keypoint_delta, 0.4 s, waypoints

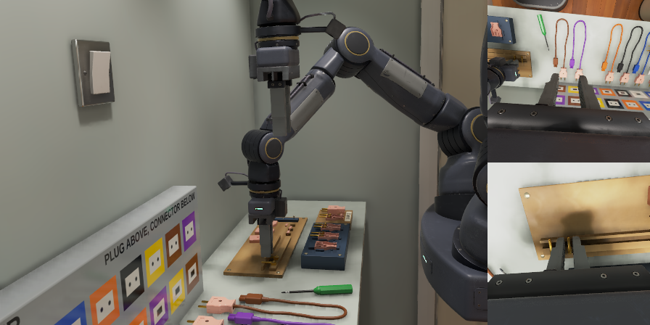R 31 381 1037, 0 100 0, 25 0 97, 12. L 56 91 796, 1 100 0, -25 0 -97, 30. Base. Camera 417, -1 18 98, 100 5 0

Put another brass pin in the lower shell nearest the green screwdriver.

R499505500 L500500500 B500500500
